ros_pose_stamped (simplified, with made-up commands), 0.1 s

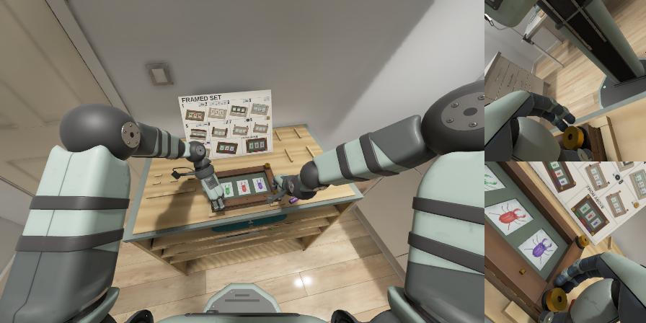R 469 -136 914, -1 0 -100, 99 13 -1, 33, tips 13 16 105, 20 62 105, 6 62 105, -8 34 55. L 425 102 914, 0 0 -100, 78 62 0, 34, tips 14 -16 105, 20 -62 105, 5 -63 105, -8 -34 53. Base. Head 0 47. Camera 134 0 1450, 68 0 -73, 0 -100 0
right_pose: {position: {x: 0.4689, y: -0.1365, z: 0.9139}, orientation: {x: -0.660, y: -0.751, z: 0.002, w: 0.005}}
right_gripper: {position: 0.0333}
right_thumb: {thumb_x: 0.0127, thumb_y: 0.0163, thumb_z: 0.1047}
right_index: {index_x: 0.0200, index_y: 0.0618, index_z: 0.1052}
right_middle: {middle_x: 0.0055, middle_y: 0.0625, middle_z: 0.1052}
right_ring: {ring_x: -0.0082, ring_y: 0.0338, ring_z: 0.0553}
left_pose: {position: {x: 0.4254, y: 0.1022, z: 0.9137}, orientation: {x: -0.435, y: -0.900, z: -0.001, w: 0.003}}
left_gripper: {position: 0.0343}
left_thumb: {thumb_x: 0.0145, thumb_y: -0.0157, thumb_z: 0.1048}
left_index: {index_x: 0.0202, index_y: -0.0621, index_z: 0.1055}
left_middle: {middle_x: 0.0050, middle_y: -0.0630, middle_z: 0.1054}
left_ring: {ring_x: -0.0084, ring_y: -0.0336, ring_z: 0.0533}
base: {forward: 0.0000, left: 0.0000, turn_left: 0.000}
head: {pan: 0.000, tilt: 0.822}

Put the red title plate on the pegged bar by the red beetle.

right_pose: {position: {x: 0.4690, y: -0.1366, z: 0.9139}, orientation: {x: -0.660, y: -0.751, z: 0.002, w: 0.004}}
right_thumb: {thumb_x: 0.0122, thumb_y: 0.0159, thumb_z: 0.1048}
right_index: {index_x: 0.0204, index_y: 0.0616, index_z: 0.1056}
right_middle: {middle_x: 0.0055, middle_y: 0.0631, middle_z: 0.1052}
right_ring: {ring_x: -0.0082, ring_y: 0.0332, ring_z: 0.0553}
left_pose: {position: {x: 0.4259, y: 0.1031, z: 0.9132}, orientation: {x: -0.435, y: -0.900, z: -0.001, w: 0.003}}
left_gripper: {position: 0.0337}
left_thumb: {thumb_x: 0.0125, thumb_y: -0.0161, thumb_z: 0.1047}
left_index: {index_x: 0.0199, index_y: -0.0623, index_z: 0.1056}
left_middle: {middle_x: 0.0052, middle_y: -0.0618, middle_z: 0.1056}
left_ring: {ring_x: -0.0084, ring_y: -0.0336, ring_z: 0.0553}
base: {forward: 0.0000, left: -0.0002, turn_left: 0.000}
